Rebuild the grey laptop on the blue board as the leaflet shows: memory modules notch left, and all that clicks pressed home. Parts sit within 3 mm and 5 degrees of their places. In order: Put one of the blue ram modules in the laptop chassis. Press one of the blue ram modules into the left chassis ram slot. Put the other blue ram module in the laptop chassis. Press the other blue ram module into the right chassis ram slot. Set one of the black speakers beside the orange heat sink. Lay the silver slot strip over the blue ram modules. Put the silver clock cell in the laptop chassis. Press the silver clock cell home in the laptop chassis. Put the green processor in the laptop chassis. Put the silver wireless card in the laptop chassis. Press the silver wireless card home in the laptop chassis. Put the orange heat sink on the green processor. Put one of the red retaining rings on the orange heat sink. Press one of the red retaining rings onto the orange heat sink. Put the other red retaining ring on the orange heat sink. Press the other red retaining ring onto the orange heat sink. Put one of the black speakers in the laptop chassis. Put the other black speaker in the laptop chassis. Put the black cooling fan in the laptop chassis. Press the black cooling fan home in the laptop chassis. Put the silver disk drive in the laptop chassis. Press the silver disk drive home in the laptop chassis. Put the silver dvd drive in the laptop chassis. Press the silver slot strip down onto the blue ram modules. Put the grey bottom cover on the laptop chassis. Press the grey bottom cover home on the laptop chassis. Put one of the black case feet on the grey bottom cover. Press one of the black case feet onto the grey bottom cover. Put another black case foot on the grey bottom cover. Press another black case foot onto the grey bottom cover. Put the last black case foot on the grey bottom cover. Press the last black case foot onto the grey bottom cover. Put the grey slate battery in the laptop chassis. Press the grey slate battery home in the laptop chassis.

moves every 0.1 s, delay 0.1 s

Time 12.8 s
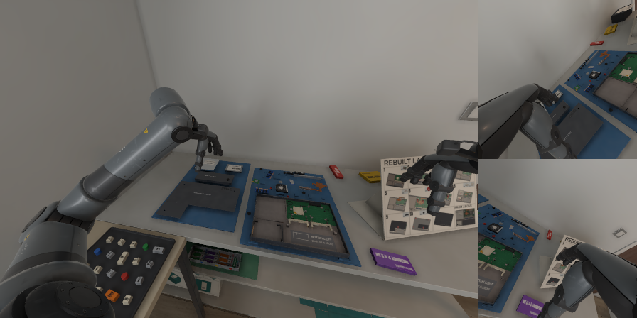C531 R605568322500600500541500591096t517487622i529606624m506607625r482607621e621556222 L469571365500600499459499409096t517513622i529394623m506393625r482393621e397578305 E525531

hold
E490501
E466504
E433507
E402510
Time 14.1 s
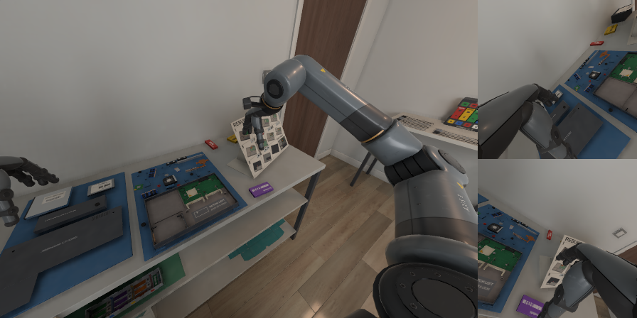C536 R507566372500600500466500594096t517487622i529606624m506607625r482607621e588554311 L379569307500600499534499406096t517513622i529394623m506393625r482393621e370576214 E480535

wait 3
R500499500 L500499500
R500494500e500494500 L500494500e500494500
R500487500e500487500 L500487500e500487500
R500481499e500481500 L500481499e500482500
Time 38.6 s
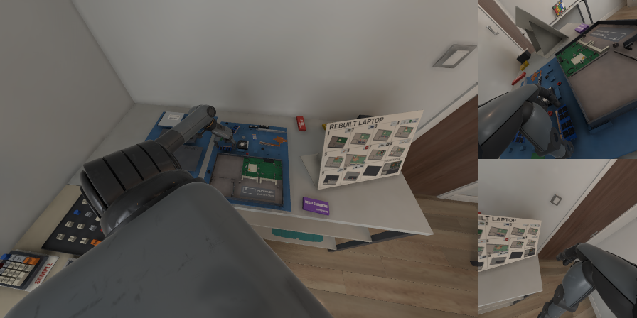C555 R634559276500600500573500568096t517487622i529606623m506607625r482607621e610546177 L476662384499600500400499499044t517495622i527414622m506456575r487460567e419600307 E548555

L500504500t500499502i500501501
L500504500t500494500i499507499m500500498r500499498
L500503500i499505500m500500497r500500497
Lr500500497
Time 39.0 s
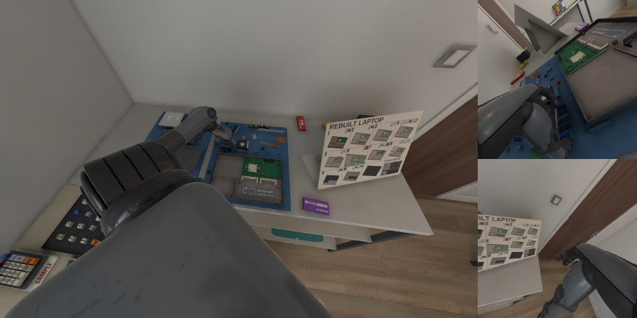C555 R634559276500600500573500568096t517487622i529606623m506607625r482607621e610546177 L476664384499600500400499499040t517493618i527417618m506456575r487460567e420601307 E548555

Lm500500497r500500497
Lt501496500m500500497
Lr500499498
hold
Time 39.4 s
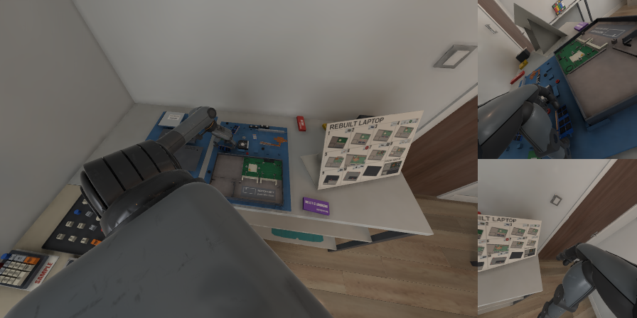C555 R634559276500600500573500568096t517487622i529606623m506607625r482607621e610546177 L476664384499600500400499499036t517491617i527422617m506456570r487460562e420601307 E548555

Lm500500499
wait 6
Lt500497501i500498501m500500502r500500501
Lt500501503i500494504m500500504r500501503
Lt501502502i501492504m500500506r500501505
Lt501502502
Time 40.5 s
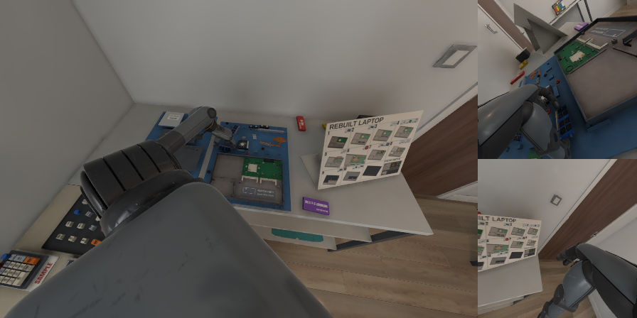C555 R634559276500600500573500568096t517487622i529606623m506607625r482607621e610546178 L476664384499600500400499499038t517492617i527419618m506456571r487459563e420601307 E548555

Lt501502502i501494502
Lt500503503i501491504
L500501500t500504504i501490504
L500499500t501502503i501490504
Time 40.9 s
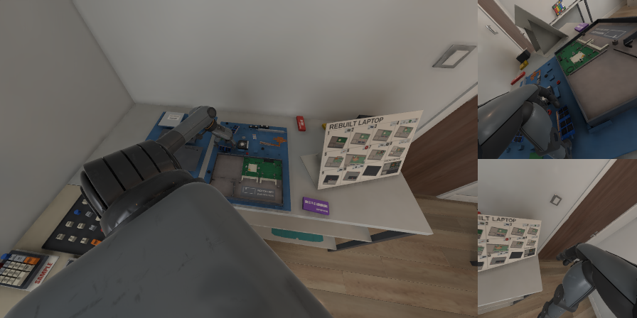C555 R634559276500600500573500568096t517487622i529606623m506607625r482607621e610546178 L477663384499600500400499499042t517494620i527416622m506456575r487460567e420600307 E548555

L501497500t500501502i501489502
L501492500
L500488500i500502500
L499489499i500505499
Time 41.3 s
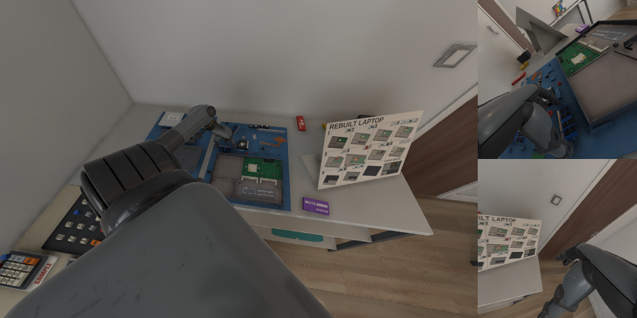C555 R634559276500600500573500568096t517487622i529606623m506607625r482607621e610546177 L476661384500600500400500499050t517497623i528405626m506456575r487460567e419600307 E548555

hold
Li500502499
Li500501500
hold
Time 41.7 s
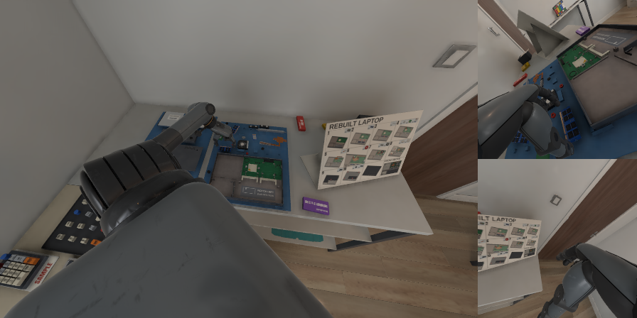C555 R634559276500600500573500568096t517487622i529606623m506607625r482607621e610546178 L476658384499600500400499499048t517497624i528410625m506456575r487460567e418599307 E548555

hold
L500498499
L500495499
L500492498
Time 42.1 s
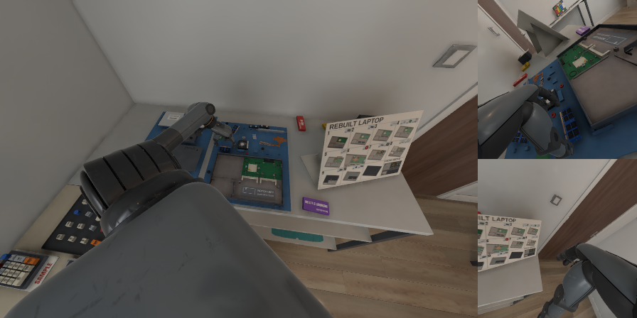C555 R634559276500600500573500568096t517487622i529606623m506607625r482607621e610546177 L476658384499600500400499499048t517497624i527410625m506456575r487460567e418599307 E548555

L500494495
L499498493
L499500495
L500500498
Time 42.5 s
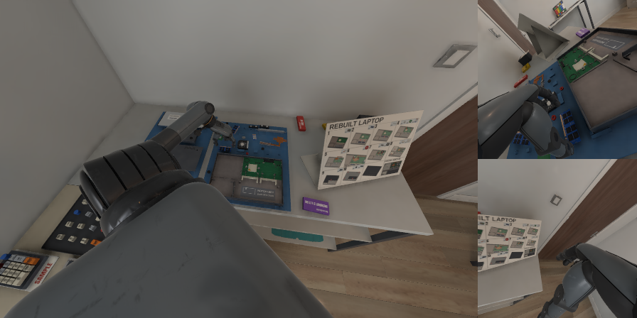C555 R634559276500600500573500568096t517487622i529606623m506607625r482607621e610546177 L476656382499600500400499499048t517497624i527410625m506456575r487460567e416599305 E548555

hold
hold
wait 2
L500503499
L500507499
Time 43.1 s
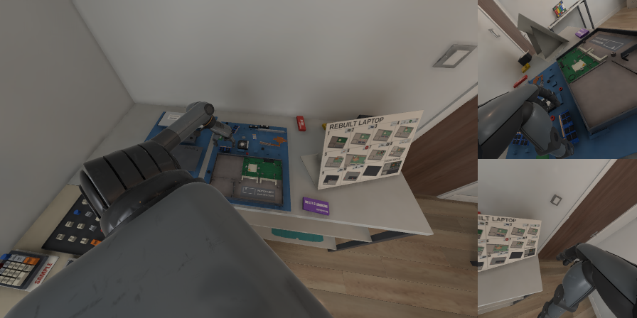C555 R634559276500600500573500568096t517487622i529606623m506607625r482607621e610546177 L476656381499600500400499499048t517497624i527410625m506456575r487460567e416599305 E548555

L500508500
L500508500
L500507500
L500506500
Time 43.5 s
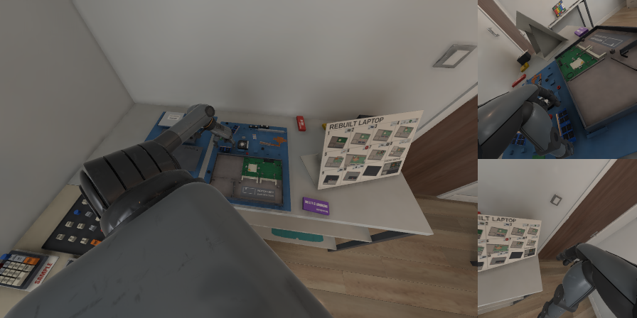C555 R634559276500600500573500568096t517487622i529606623m506607625r482607621e610546177 L476659381499600500400499499048t517497624i527410625m506456575r487460567e417600305 E548555

hold
L500501500t500498498i500503496
L500502500t500495493i500505493
L500504500
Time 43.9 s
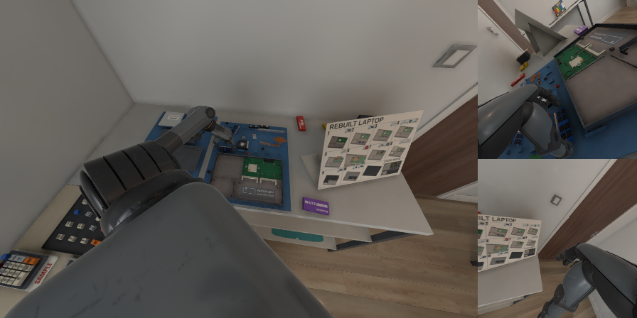C555 R634559276500600500573500568096t517487622i529606623m506607625r482607621e610546177 L476661381499600500400499499047t517497623i527411624m506456575r487460567e417600305 E548555

L500504500t500496493i500504493
L500504500t500496493i500504493
L500504500t500496493i500504493
L500503500t500495493i500504494
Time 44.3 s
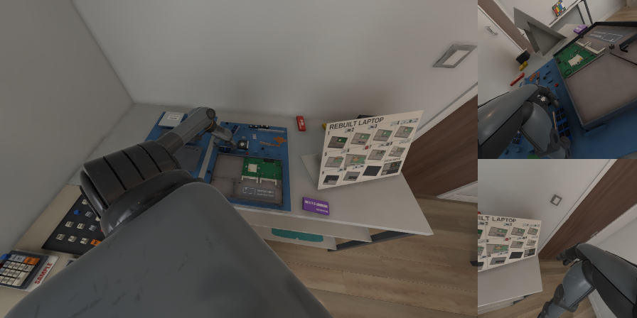C555 R634559276500600500573500568096t517487622i529606623m506607625r482607621e610546177 L476663381499600500400499499037t517490615i527418615m506456575r487460567e418600305 E548555

Lt500498500i500502500
Lt500494500i500506499m500500497r500500498
Lt500496498i500504499m500499500r500500501
Lt500497497m500500501r500500501
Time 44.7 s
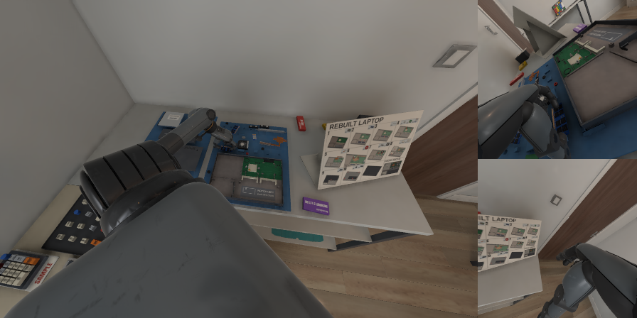C555 R634559276500600500573500568096t517487622i529606623m506607625r482607621e610546177 L476664381499600500400499499030t517486611i527422611m506456575r487460566e418601305 E548555

Li500502499m500500502r500500501
Lt500498499i500505500
Lt500496500
Lt500497500i500502500
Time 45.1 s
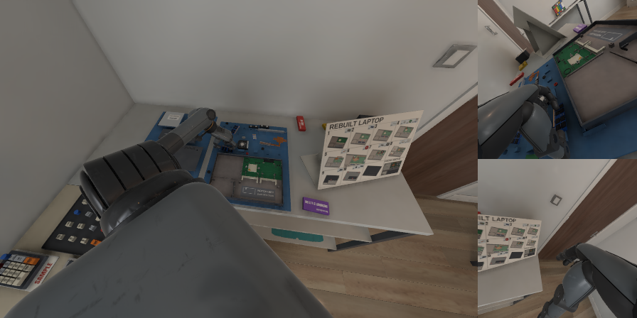C555 R634559276500600500573500568096t517487622i529606623m506607625r482607621e610546177 L476664381499600500400499499025t517482608i526427609m506456575r487460567e418601305 E548555

Lt500505500i501492500
Lt500506500
hold
Li500498500
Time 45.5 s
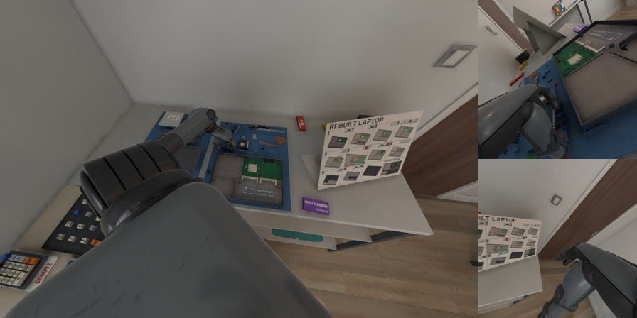C555 R634559276500600500573500568096t517487622i529606623m506607625r482607621e610546177 L476664381499600500400499499028t517484608i527424609m506456575r487460567e418601305 E548555

hold
Lt500501501i500500501
L500499500t499506508i500494508
L500496500t500510513i501489515
L500493500t500509513
L499491499
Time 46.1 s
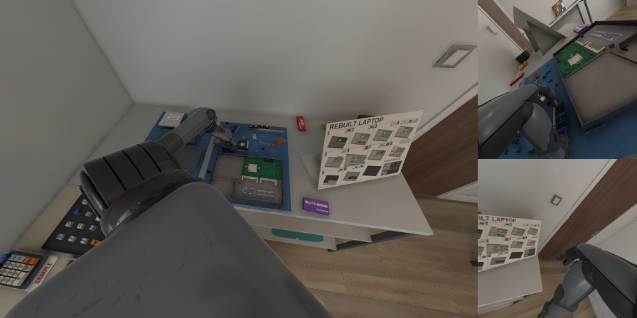C555 R634559276500600500573500568096t517487622i529606623m506607625r482607621e610546177 L476663381499600500400499499039t517491615i527415618m506456575r487460567e418600305 E548555

L499490499
L500489500
L500491500t500501500
hold
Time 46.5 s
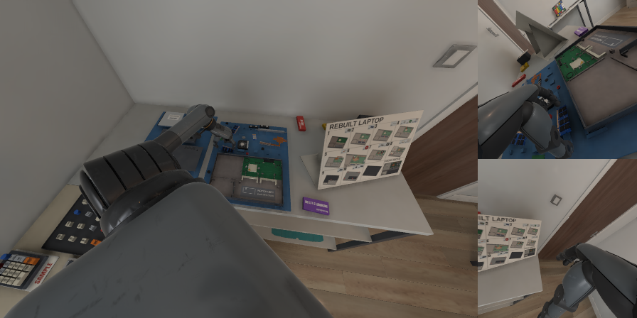C555 R634559276500600500573500568096t517487622i529606623m506607625r482607621e610546177 L476658381499600500400499499046t517496623i527411624m506456575r487460567e417599305 E548555

hold
hold
hold
L501498500501502503500
L502495500502504506500
